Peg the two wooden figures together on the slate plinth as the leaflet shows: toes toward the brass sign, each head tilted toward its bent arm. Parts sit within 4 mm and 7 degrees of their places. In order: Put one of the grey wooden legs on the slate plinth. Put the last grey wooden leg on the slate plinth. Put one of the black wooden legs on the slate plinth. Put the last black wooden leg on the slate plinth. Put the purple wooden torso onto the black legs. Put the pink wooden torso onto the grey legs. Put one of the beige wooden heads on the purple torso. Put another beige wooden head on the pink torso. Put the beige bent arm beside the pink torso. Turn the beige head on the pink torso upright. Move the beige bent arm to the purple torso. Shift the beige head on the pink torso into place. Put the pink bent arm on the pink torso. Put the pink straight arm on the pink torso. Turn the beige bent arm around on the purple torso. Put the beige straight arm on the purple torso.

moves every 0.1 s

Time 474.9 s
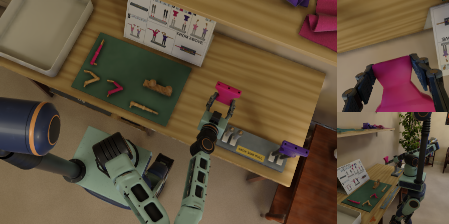C574 R560810348538547579409502542066e503741219

R524488446512498496500
R522491449511499496500
R520493453510499497500e471515484
R516499465507499498500e484512491
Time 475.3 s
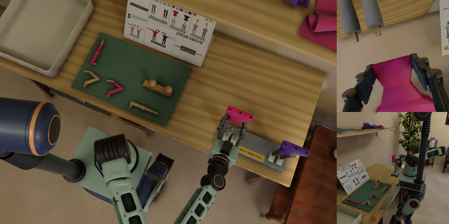C574 R569806325538531587408500540066e486748208

R510506479504500499500e493514495
R504507492502501499500e497510497
R501503498e499503499
R500500501500500500500
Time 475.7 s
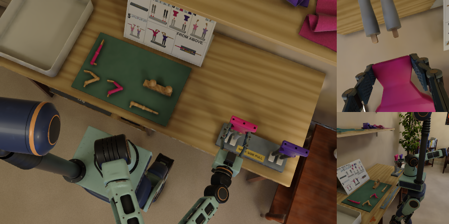C574 R572808319539527588408500540066e484752207

hold
R500500500
R500506500499499501500
R500513500498499501500
